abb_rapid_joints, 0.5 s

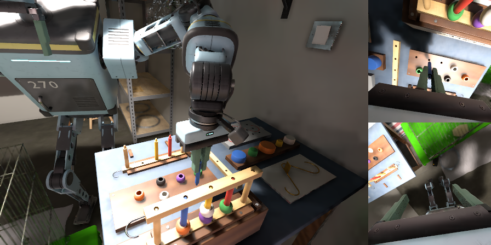R joints 144 1 -66 94 113 -112 101, 363 47 1080, 0 0 -100, 0 -100 0, 110. L joints -14 131 26 85 121 -66 30, 553 453 852, 0 0 -100, 28 -96 0, 10. Torso joints 304. Base. Camera 867 341 1153, -85 19 -48, 18 98 5
T_ROB_R: MoveAbsJ [143.6,1.5,-65.6,93.9,113.2,-111.9,101.3], vmax, fine, tool0;
T_ROB_R: g_MoveTo 110.0;
T_ROB_L: MoveAbsJ [-14.3,130.6,26.2,85.0,121.0,-66.3,30.0], vmax, fine, tool0;
T_ROB_L: g_MoveTo 10.0;
Set_torso [303.7];
Set_base [0.0,0.0,0.0];

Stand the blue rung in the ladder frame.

T_ROB_L: MoveAbsJ [-1.6,131.0,22.1,105.8,118.7,-64.1,45.8], vmax, fine, tool0;
T_ROB_L: g_MoveTo 8.7;
Set_base [0.0,-0.3,0.0];
